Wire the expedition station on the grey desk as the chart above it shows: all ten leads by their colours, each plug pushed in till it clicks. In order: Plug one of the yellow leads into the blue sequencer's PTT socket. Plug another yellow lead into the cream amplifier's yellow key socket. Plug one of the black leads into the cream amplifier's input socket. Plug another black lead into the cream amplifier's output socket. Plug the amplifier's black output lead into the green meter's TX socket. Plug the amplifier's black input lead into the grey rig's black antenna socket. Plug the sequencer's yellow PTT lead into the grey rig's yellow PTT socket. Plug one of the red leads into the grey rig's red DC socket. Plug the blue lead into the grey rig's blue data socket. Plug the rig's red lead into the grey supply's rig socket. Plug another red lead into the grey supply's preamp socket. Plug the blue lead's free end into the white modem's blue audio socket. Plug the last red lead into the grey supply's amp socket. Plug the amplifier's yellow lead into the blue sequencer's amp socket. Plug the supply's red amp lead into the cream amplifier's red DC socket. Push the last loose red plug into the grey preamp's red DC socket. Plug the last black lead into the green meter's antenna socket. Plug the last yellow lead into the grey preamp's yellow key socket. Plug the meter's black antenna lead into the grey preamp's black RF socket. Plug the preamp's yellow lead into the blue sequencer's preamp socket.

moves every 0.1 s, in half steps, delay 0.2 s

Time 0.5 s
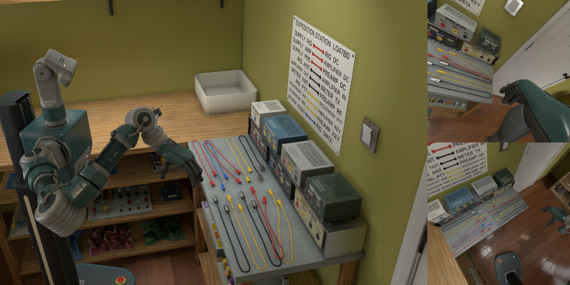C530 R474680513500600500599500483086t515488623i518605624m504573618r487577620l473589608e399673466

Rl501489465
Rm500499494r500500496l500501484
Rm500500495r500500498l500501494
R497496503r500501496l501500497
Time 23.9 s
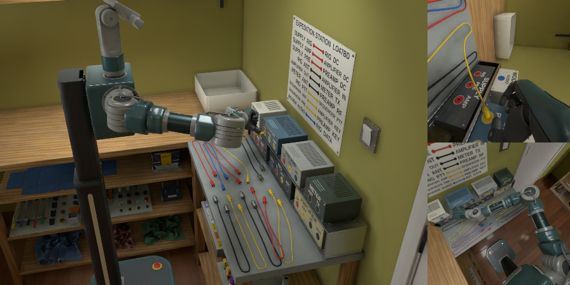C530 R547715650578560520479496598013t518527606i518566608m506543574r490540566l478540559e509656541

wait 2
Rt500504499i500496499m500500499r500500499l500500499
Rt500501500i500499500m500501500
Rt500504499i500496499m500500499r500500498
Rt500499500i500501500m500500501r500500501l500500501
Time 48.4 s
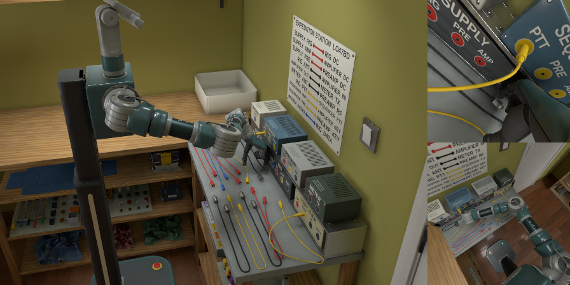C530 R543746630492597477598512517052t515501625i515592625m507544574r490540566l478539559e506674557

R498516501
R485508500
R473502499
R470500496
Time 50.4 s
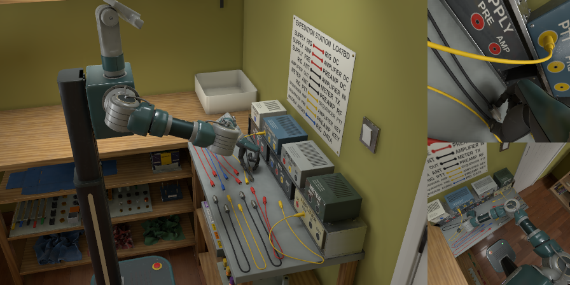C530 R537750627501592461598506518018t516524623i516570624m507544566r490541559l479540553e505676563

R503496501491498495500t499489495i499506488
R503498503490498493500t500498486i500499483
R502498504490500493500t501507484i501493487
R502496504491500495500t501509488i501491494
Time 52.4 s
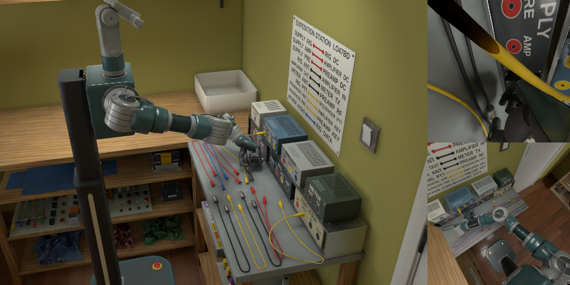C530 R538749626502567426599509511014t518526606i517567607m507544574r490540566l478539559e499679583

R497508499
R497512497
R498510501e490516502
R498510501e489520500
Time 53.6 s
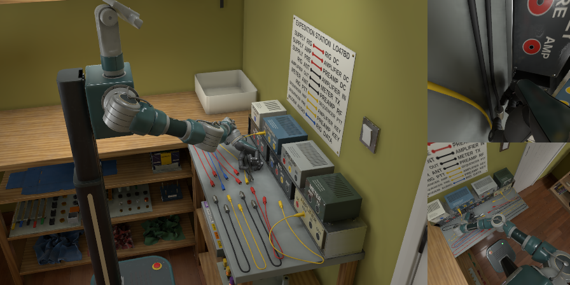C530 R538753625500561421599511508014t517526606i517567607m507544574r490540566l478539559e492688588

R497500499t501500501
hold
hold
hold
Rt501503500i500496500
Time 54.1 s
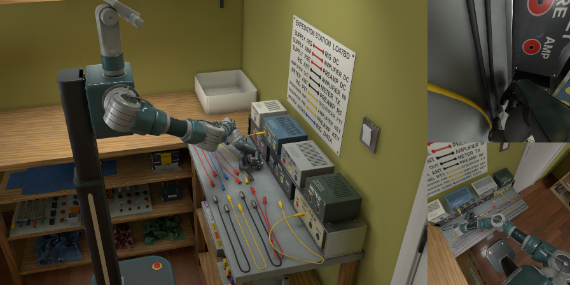C530 R538754625500561421599511508014t517527606i517568608m507544574r490540566l478539559e493687588

Rt501505500i501495500
Ri501494500
Ri501494500
Ri500495500
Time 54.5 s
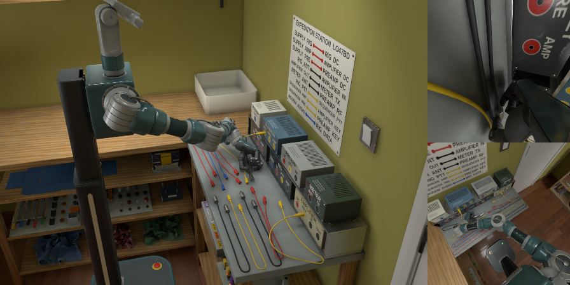C530 R538754625500561421599511508010t517529607i518564608m507544574r490540566l478539559e493687588

Rt501501500i500499500
Rt502508496i502491495m500500499r500501499l501500499
Rt503517491i504483489m500500497r500500497l501500497
R499498498t504523487i505478485
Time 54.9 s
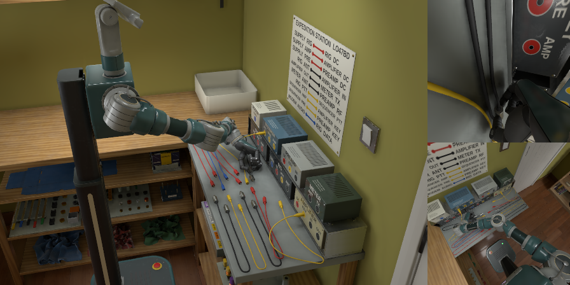C530 R538754625500561421599511508007t516530607i518560609m507544574r490540566l478539559e493687588

R500486500m500500497r500500497e500504496
R500476500i505477485m500500497r500500497l501500498e502504490
R497470499t502521487i505479486m500500497r500500497l501501498e507498490
R497470499t501517490i504483489m500500497r500500497l500500498
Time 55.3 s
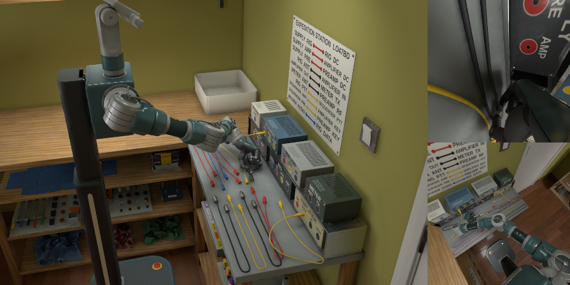C530 R538752625500561421599511508005t518531607i518559608m507544570r490540563l479539556e493688587

R497482499t500512493i503487492m500500497r500500497l500500498
Rt500511494i503488493m500500497l500500498
R498498501m500500497r500501497l500501498
Rm500500497l500501498
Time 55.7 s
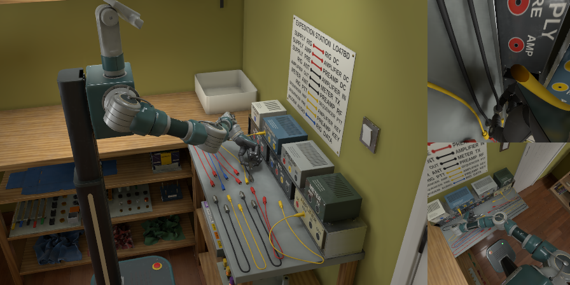C530 R538747625500561421599511508005t519532607i521559609m507544566r491540559l479540554e494687585

R499498498
R501496487500498500500t501508496i498490494m500501499r499501499l500501499
R504494470500496500500t501507496r499502499
R511492447500494500500i499491495
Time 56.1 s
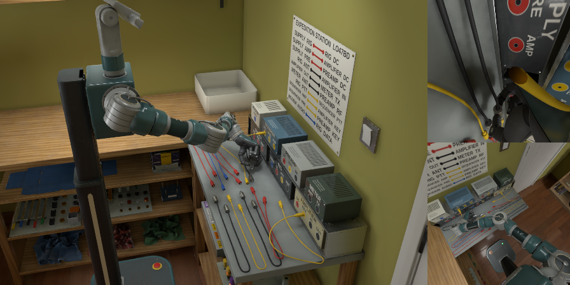C530 R538747625500561421599511508005t518532607i522559609m507544563r491541557l479541551e494687585

R517488425500492500500t500506497i501492496
R520484408502490499500r500501500
R522484398502488499500e525478386
R522484394502488499500t500505497e518472384
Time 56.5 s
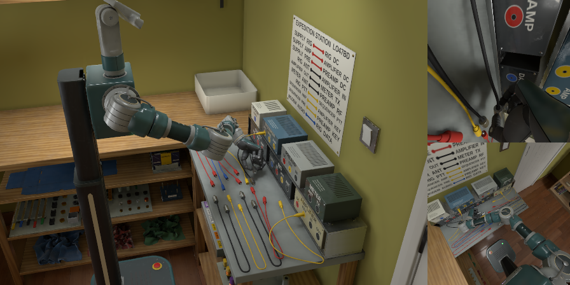C530 R541745612504562421599510514006t519531607i518559609m507545563r490542556l478541551e499686572

R522482394502488499500e508470385
R522482394500488500500e498470387
R523482395500486500500e490468390
R520484399502484499500e481466390
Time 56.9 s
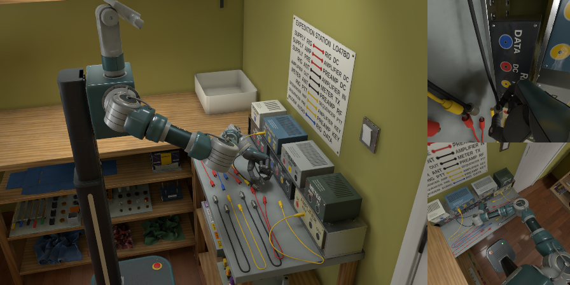C530 R547741588512563423597509523006t519531607i518559609m507545563r490543556l478541551e503681546

R516486403502478499500i501493497e471466390
R508488411504468498500e458464387
R502492420505458498500i502492496e446460384
R495496430507448497500t500507496e431460384
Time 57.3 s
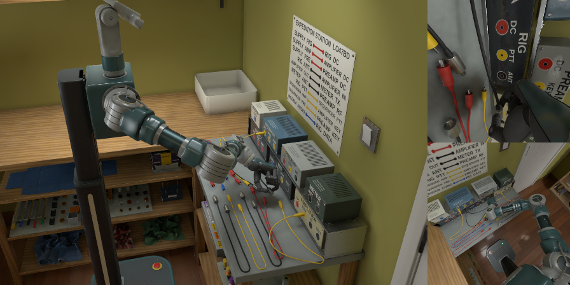C530 R552738566524564427592509538006t519531607i518559609m507545563r490543556l478541551e498673522

R489500437507440497500t500508496i502490495e416458386
R488500440507436497500t500509495i502489494e408456397
R488500440510434498500t500510495i502488494
R493500440510434498500t500511494i502487493
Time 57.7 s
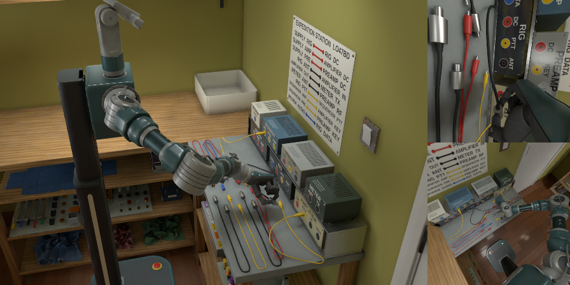C530 R551738552552566446570504572006t519531607i519559609m507545563r490543556l478541551e484665497

R496500443509440496500
R501498462505460498500
R503500481503480501500
R506498493503488501500t500510495i500489493
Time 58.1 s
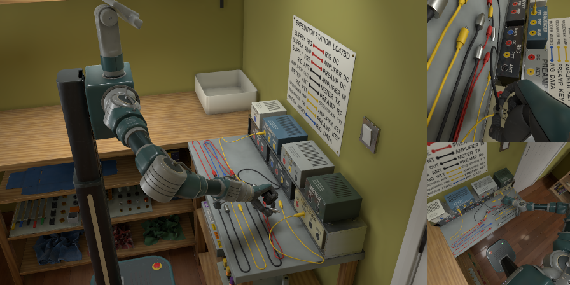C530 R551738540571567478531498595006t519531607i520559609m507545563r490543556l478541551e465657481

R504496494502490499500t500506497i499492496
R504494494502490499500t500505497i500493496
R503496492502490499500
R505496496500490500500
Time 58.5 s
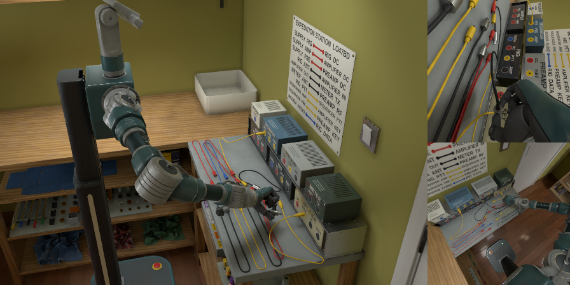C530 R552738538573567486522496598006t519531607i518559609m507545563r490543556l478541551e461658479

R504496500500490500500
R506494499502490499500e478542499
R502498486500492500500
R503498481500492500500
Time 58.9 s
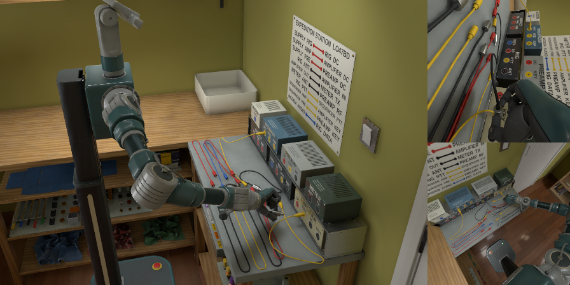C530 R554738537574567492514496599006t519531607i518559609m507545563r490543556l478541551e458661479

R506494489502492499500
R509494491502488499500
R533490476503472497500
R554488460505458496500
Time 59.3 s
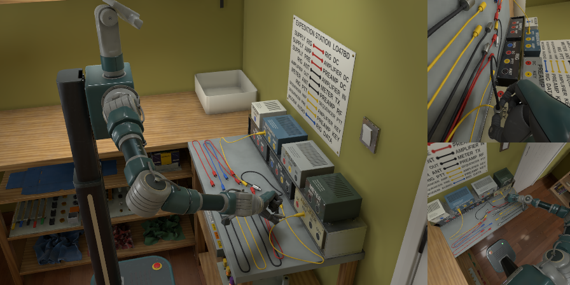C530 R555737534574567498507495600006t519531607i518559609m507545563r490543556l478541551e454667478

R556490464505462498500t500506497i502492496
R546492481504474498500t500507496i502491495
R529496496502486499500t500505497i501493496
R514498502
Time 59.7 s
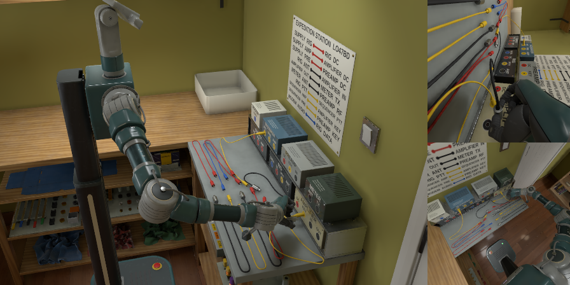C530 R566736527573565519482492598006t519531607i519559609m507545563r490543556l478541551e459678484

R504498505
hold
R498496501
hold
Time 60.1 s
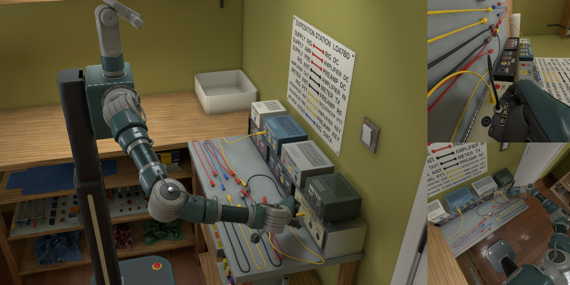C530 R569736527573565522478491597006t520531607i518559609m507545563r490543556l478541551e464681488

hold
hold
R503506501500498500500
R508516503500496500500
R514530507499496498500
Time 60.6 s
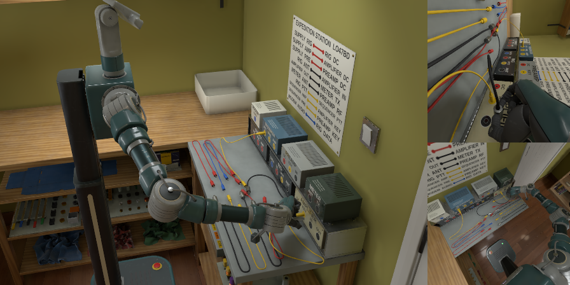C530 R569736527573565522478492597006t520531607i518559609m507545563r490543556l478541551e464681488

R518536505499494498500
R515530504
R509520505500496500500
R502510504
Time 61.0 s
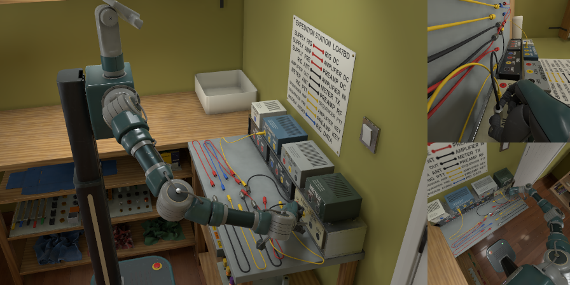C530 R573742528572565525474492596006t520531607i518559609m507545563r490543556l478541551e469686494

R499500503499500498500
hold
hold
R503498501500498500500
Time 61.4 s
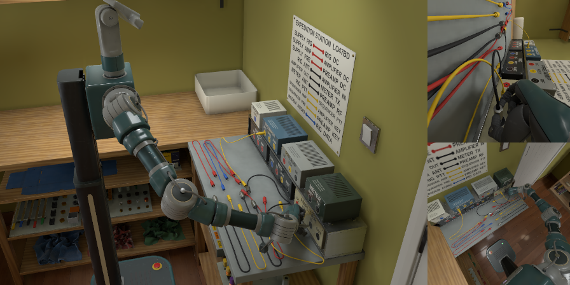C530 R574745528572564526473492596006t520531607i518559609m507545563r490543556l478541551e472687497

R508498503
R510498507500498500500
R510498507500498500500
R506498504
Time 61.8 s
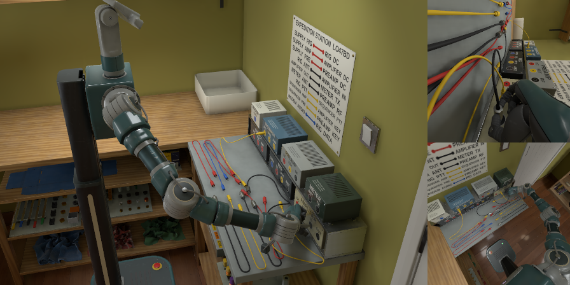C530 R575745528572564527472492596006t520531607i518559609m507545563r490543556l478541551e473688499

R505496502t499505497
R505498502t499506497i502491496
R503498503t499508496i502490495
Ri502489495
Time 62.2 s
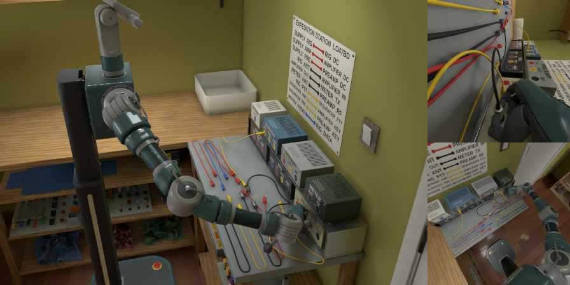C530 R577744529571564528471491595006t520531607i518560608m507545563r490543556l478541551e476688501

Rt499510496i502488494
Rt499513494i503485492
R504496505499498498500t500520488i504479486
R510496507499496498500t500522487i505477485
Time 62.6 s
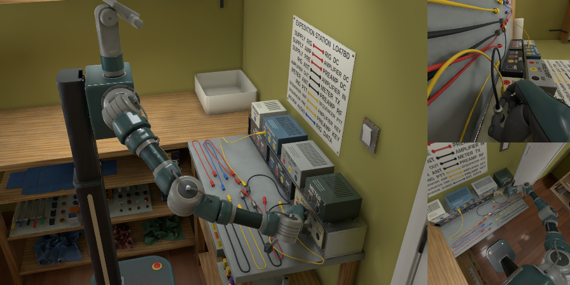C530 R577745529571564528471491595006t520531607i519560608m507545563r490543556l478541551e476688501

R514496507500494500500t500523486i505477484
R517494508500494500500
R520494511500496500500
R525494511499496498500
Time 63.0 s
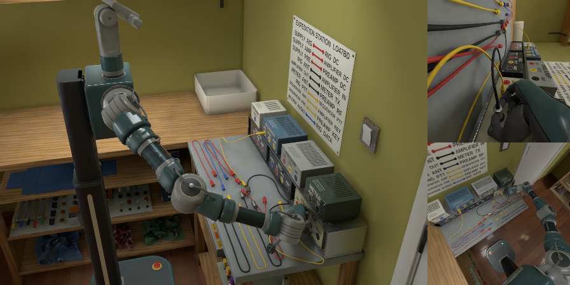C530 R578744529570565530468492594006t521532607i519559608m507545563r490543556l478541551e479687504

R523494512499496498500
R523492512501498497500
hold
hold
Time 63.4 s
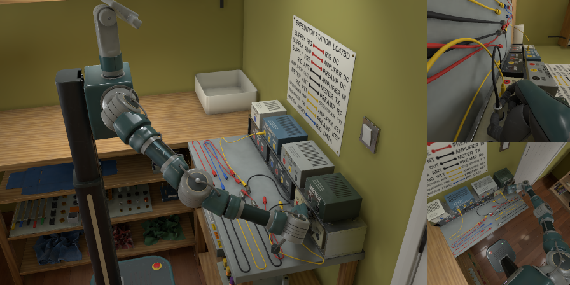C530 R580745530569565532464492593005t523532606i519559608m507545563r490543556l479541551e484686509

R517490510
hold
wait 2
Re524482514
hold
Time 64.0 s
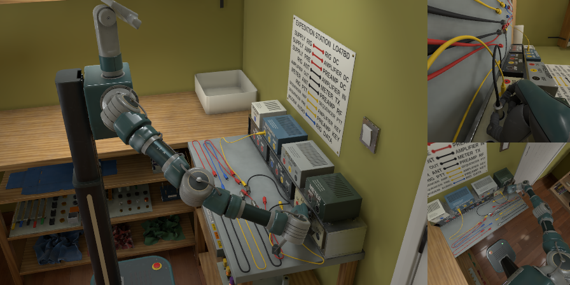C530 R580745530570564533464492593005t523532606i519559608m507545563r490543556l479541550e485686510

Re525476513
hold
Re526478515
hold
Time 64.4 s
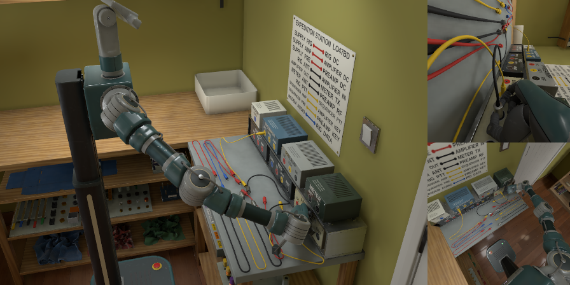C530 R580745530570564533464492593005t523532606i519559608m507545563r490543556l479541550e486684509

Re523484518
Re526482519
hold
Rt498517491i503482490e523486522
